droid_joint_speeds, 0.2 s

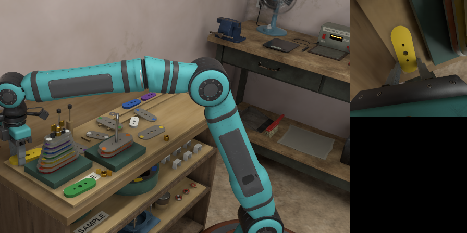R joints -46 22 78 0 79 -37, 626 590 28, 0 -1 -100, -99 12 0, 41. Camera -362 1136 772, 53 -71 -47, -76 -64 10

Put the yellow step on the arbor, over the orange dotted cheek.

[0.01, -0.11, -0.14, -0.01, 0.22, 0.39, 0.71]
